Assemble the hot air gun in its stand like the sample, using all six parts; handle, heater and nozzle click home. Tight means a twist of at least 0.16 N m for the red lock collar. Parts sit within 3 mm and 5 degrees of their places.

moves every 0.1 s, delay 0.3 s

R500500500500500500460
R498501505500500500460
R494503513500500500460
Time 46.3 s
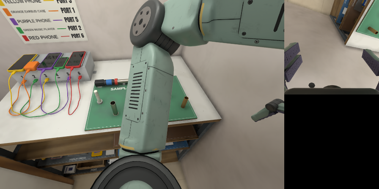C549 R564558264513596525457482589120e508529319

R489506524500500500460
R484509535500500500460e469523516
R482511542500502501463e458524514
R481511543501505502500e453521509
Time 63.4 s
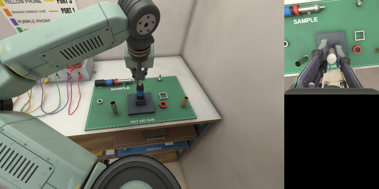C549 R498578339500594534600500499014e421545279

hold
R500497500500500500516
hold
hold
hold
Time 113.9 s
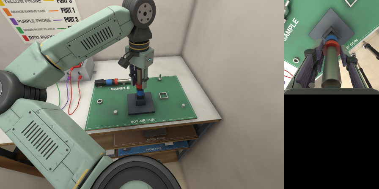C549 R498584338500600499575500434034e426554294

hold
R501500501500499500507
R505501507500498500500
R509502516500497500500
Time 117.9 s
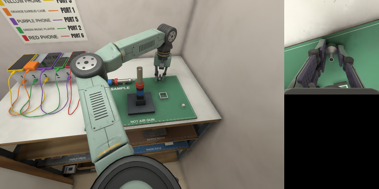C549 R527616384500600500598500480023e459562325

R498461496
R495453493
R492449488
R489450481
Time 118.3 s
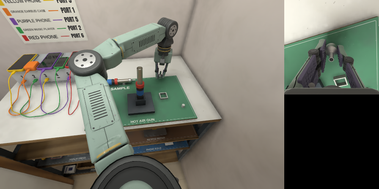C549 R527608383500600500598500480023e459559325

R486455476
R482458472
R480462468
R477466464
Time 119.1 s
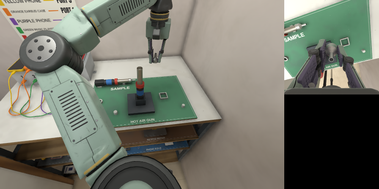C549 R514571363500600501598500480023e449541311

R477475463
R481483469
R487496479
R493504489
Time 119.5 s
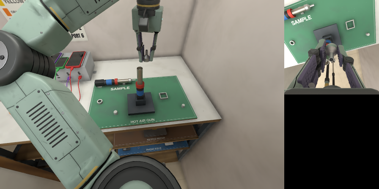C549 R503559346500600501598500480023e439536298

hold
hold
R500500500
hold
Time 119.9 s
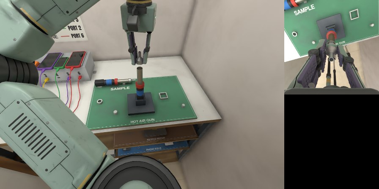C549 R498557339500600500598500480023e433536291

R500502500
R500506500
R500510500
R499511500
R499509500e497502497
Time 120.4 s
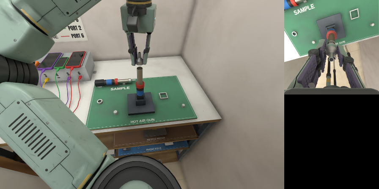C549 R498557339500600500598500480023e433536291

R500507500
R500506500
R500506501
R500507500
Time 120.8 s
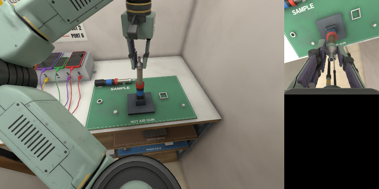C549 R498561338500600500598500480023e432538291

R500509500
R500511500
R500511500
R500511500
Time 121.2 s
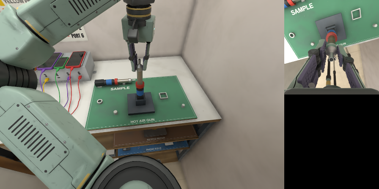C549 R498564339500600500598500480023e431539291

R500508500
R500505500
R500500501
R500497500
hold
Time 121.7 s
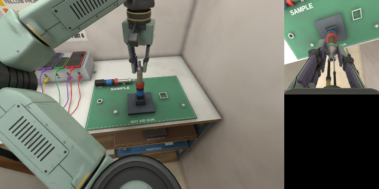C549 R498565339500600501598500481023e430540291

hold
R500497500
hold
R500497500501500500516
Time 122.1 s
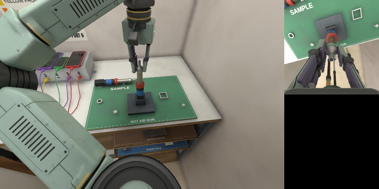C549 R498565338500600500598500480023e431540291

hold
hold
hold
hold
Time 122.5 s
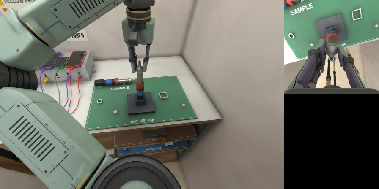C549 R498564339500600501598500480027e430540291

hold
R497498496501500501540
R493492491503500501540
R485485482507500502540
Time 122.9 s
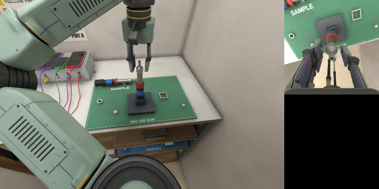C549 R498564339500600501598500480039e431540291

R477478473512500503540
R473475467515500503538e479498454
R471476464516500504500e480494440
R474483468513500504500e484498446
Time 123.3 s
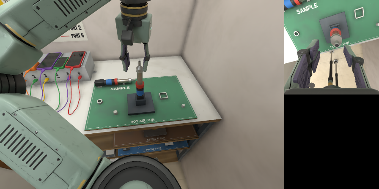C549 R494560333498600509598504481056e428539286

R481491477508500502500e490502462
R489497487504500501500e495501475
Re499499487
R499500499
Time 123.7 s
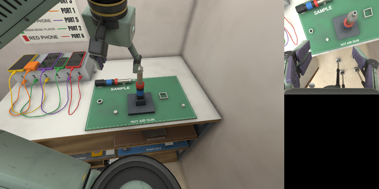C549 R482551320493595530598513482090e419538264

hold
hold
hold
hold
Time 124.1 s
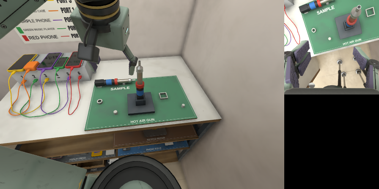C549 R480551317492594532598514483090e418538257

hold
hold
hold
hold
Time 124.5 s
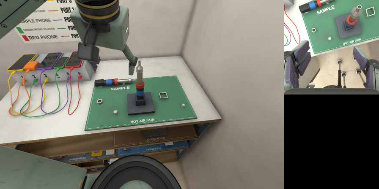C549 R480551317492594532598514483090e418538257

hold
hold
hold
